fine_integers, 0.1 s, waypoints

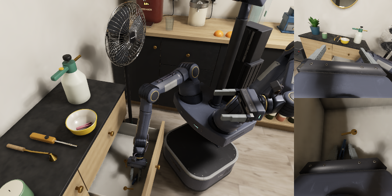R 590 43 19, 43 48 -76, 74 -67 0, 34. L 336 266 679, 82 -57 -7, -56 -82 5, 110. Camera 797 553 1110, -38 -66 -64, -87 50 0
58976,4292,1915,-24817,-11029,-9074,3418,33625,26616,67851,19472,-5480,17851,11000

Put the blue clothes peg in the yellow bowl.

58970,4285,1911,-24815,-11028,-9077,18,33666,26592,67842,19470,-5491,17861,11000
